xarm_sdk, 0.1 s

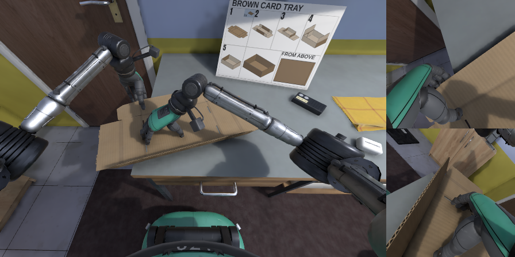R 415 99 795, 0 3 -100, -23 97 3, 96, tips 15 -12 122, 21 106 124, 4 106 125, -13 107 121, -28 104 102. L 567 198 807, -48 -13 -87, -84 -24 49, 55, tips 15 -13 124, 21 -83 126, 4 -82 125, -12 -82 122, -28 -83 109. Base. Head 0 44. Camera 166 0 1218, 56 0 -83, 0 -100 0
right.set_servo_cartesian([415.3, 98.9, 795.1, 178.1, 0.3, -166.8])
right.set_gripper_position(850)
right.move_thumb(15.2, -12.2, 122.2)
right.move_index(21.2, 105.7, 123.9)
right.move_middle(4.1, 106.4, 125.4)
right.move_ring(-12.7, 107.0, 121.3)
right.move_little(-28.1, 104.2, 101.9)
left.set_servo_cartesian([566.9, 197.8, 807.3, 150.4, 0.3, -74.1])
left.set_gripper_position(485)
left.move_thumb(14.8, -12.5, 124.4)
left.move_index(21.1, -82.6, 125.5)
left.move_middle(3.9, -82.1, 125.1)
left.move_ring(-12.5, -81.5, 121.8)
left.move_little(-27.5, -83.0, 109.0)
base.move(0.0, 0.0, 0.0)
head.move(0.0, 44.0)

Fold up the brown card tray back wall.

right.set_servo_cartesian([415.1, 99.3, 788.7, 177.6, 0.1, -166.7])
right.set_gripper_position(786)
right.move_thumb(13.9, -7.7, 123.1)
right.move_index(21.5, 106.3, 124.0)
right.move_middle(3.8, 106.2, 124.8)
right.move_ring(-12.8, 106.2, 121.4)
right.move_little(-28.0, 104.1, 102.6)
left.set_servo_cartesian([567.1, 193.8, 819.1, 150.3, 0.2, -74.2])
left.set_gripper_position(312)
left.move_thumb(15.8, -29.5, 122.4)
left.move_index(21.1, -72.6, 124.5)
left.move_middle(3.9, -77.1, 124.2)
left.move_ring(-12.5, -79.5, 121.8)
left.move_little(-27.5, -78.7, 109.0)
base.move(0.1, 0.0, 0.0)
